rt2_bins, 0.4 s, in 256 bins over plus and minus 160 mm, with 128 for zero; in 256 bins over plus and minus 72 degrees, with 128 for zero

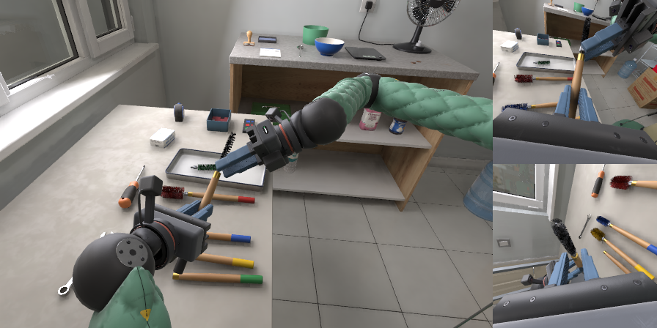R 795 -113 245, 83 30 -47, -28 -50 -82, 24. L 821 -35 199, -17 -91 -37, -98 19 0, 16. Camera 680 309 577, 14 -79 -59, -98 -20 4

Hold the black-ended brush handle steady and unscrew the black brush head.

0 131 132 132 126 170 99 200 128 129 128 128 128 128 255
